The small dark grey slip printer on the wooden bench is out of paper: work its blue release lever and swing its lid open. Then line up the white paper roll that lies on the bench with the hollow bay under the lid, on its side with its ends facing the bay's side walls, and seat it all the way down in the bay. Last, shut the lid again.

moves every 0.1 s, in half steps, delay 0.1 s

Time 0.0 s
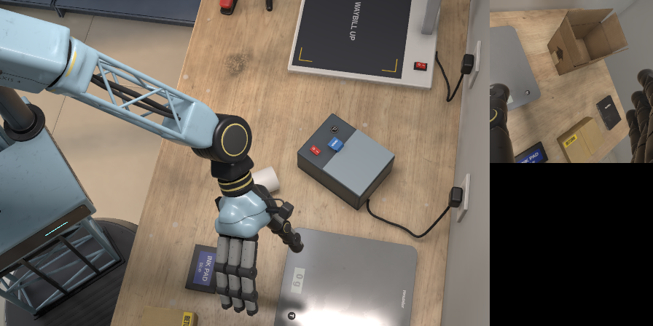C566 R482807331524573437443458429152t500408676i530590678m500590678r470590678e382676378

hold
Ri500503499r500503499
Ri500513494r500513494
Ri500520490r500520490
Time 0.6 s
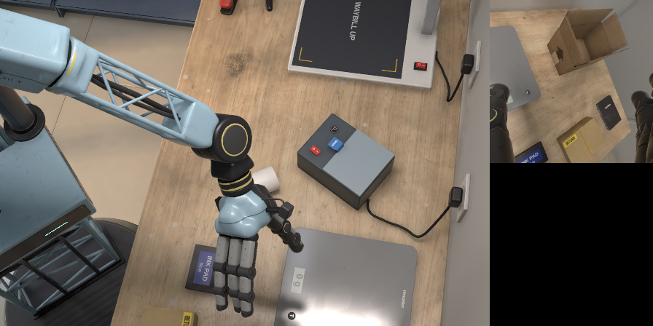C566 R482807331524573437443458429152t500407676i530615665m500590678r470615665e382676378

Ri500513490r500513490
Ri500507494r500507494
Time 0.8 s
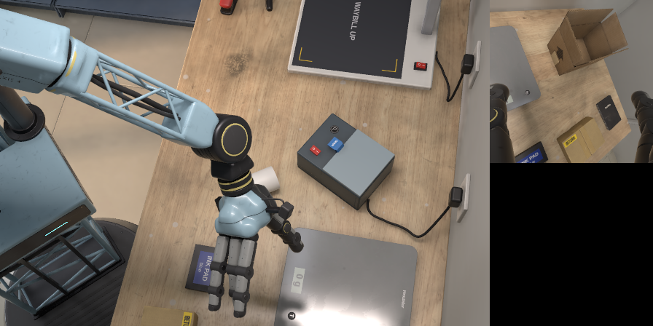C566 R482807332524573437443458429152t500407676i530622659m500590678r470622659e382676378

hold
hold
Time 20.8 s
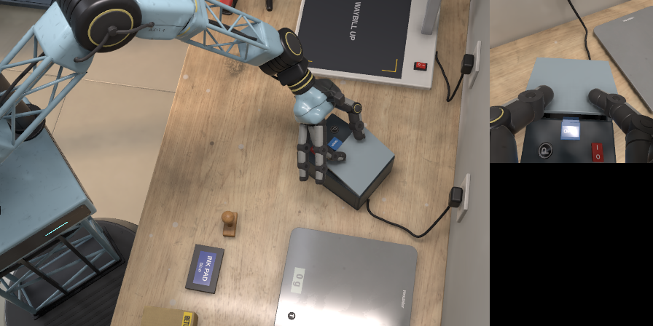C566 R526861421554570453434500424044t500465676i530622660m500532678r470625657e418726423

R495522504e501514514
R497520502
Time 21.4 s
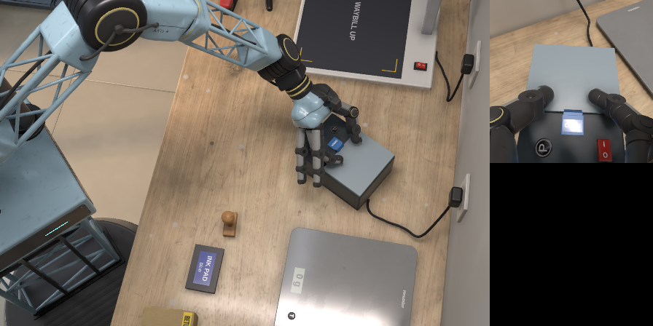C566 R525866422555569453434501425043t500466675i530622660m500532678r470625657e419730425

hold
R496496501t500495501m500504500
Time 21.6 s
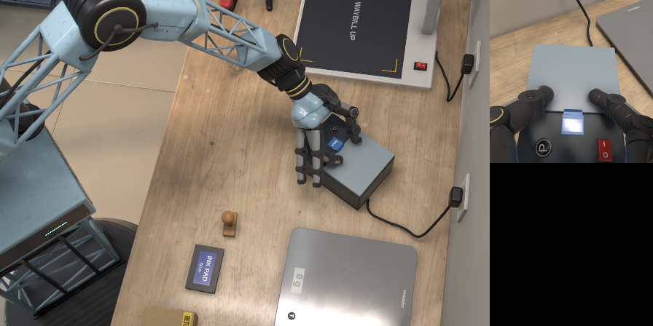C566 R525866422555569454434501425043t500465675i530622660m500532678r470625657e418729425

R491484504498500501500t500491501m500509500
R484462512497500500500t500486501m500511500
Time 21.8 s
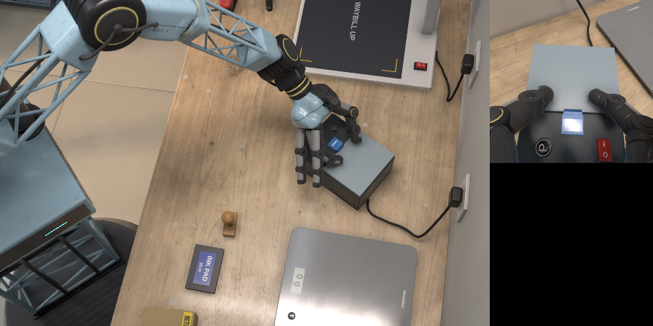C566 R525866422555570454434501424047t500463676i530622660m500534678r470625657e418728425

R476442521496500498500t500487500m500511500
R464434532495500496500t500489499m500511500
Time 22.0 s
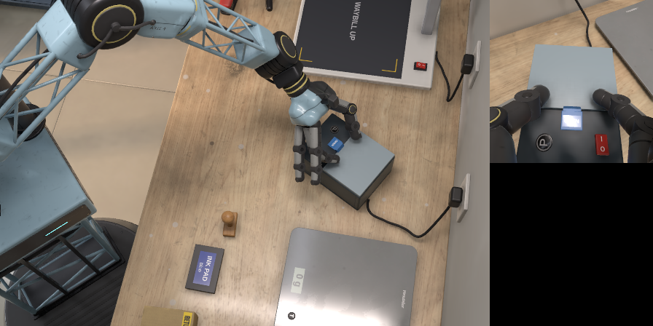C566 R523861424555569453435501424062t500456676i530622660m500541678r470625657e415724425

R453438541496502495500t500490499m500511500e453458521
R445444547496502495500t500490500m500511500e449462526
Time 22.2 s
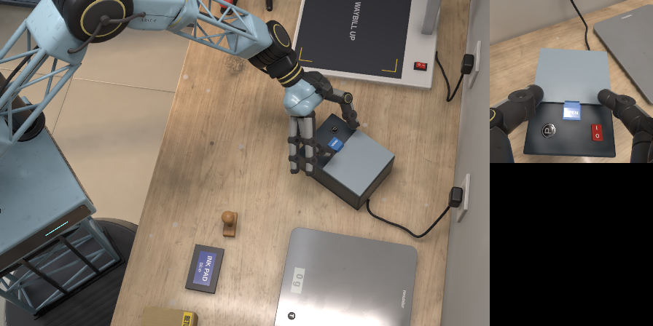C566 R519854427556567452435501424075t500449676i530622660m500548678r470625657e410720427

R442450549495500496500t500489500m500511500e453466524
R446456549495500496500t500488500m500511500e463470514
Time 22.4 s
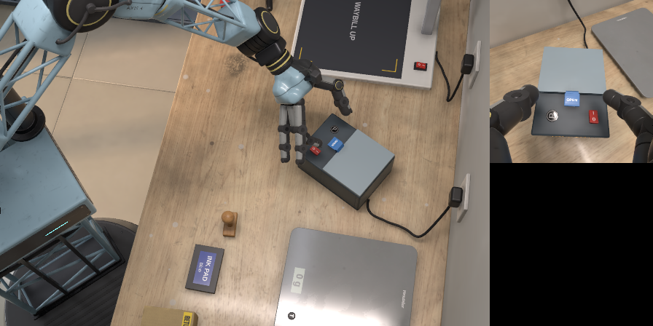C566 R513849432557566451435501424088t500444676i530622660m500555678r470625657e405716430

R450462543t500488500m500511500e479474496
R463472534498502497500t500488500m500511500e490482493
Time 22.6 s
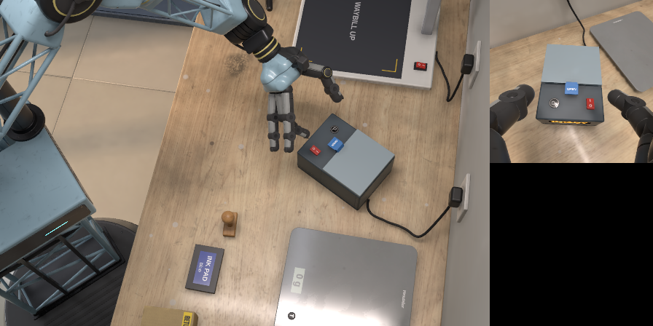C566 R507844437558564450435501424101t500437676i530622660m500562678r470625657e402713429

R476482518t500487500m500511500
R489492509t500488500m500511500
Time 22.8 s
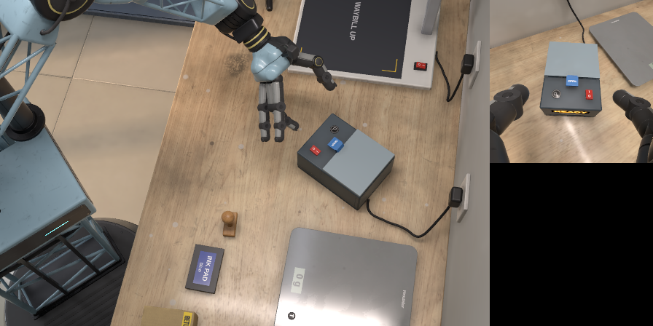C566 R503841440559563450434501425119t500428676i530622660m500570678r470625657e401711429

Rt500489500m500511500
Rt500488500m500511500
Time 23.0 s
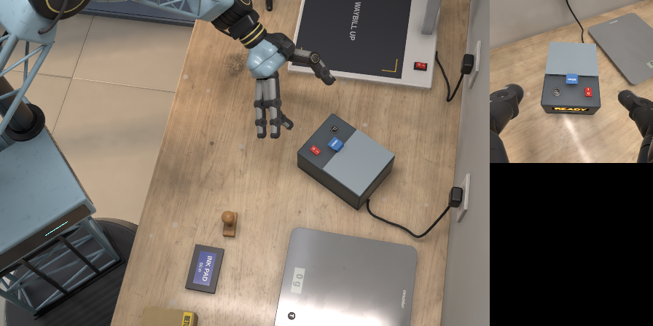C566 R503841441559563449434501425130t500423676i530622660m500576679r470625657e401711429

Rt500489500m500511499
Rt500491500m500509500
